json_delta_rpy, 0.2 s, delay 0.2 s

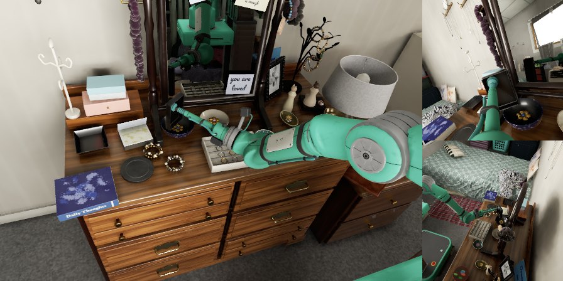R 346 -718 159, 65 -76 5, -74 -64 -18, 0. Camera 505 -9 739, -28 -65 -71, -95 31 9

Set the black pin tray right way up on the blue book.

{"arm": {"position": {"x": 22.8, "y": 16.6, "z": -5.1}, "rotation": {"roll": 4.5, "pitch": 5.7, "yaw": 3.4}}}
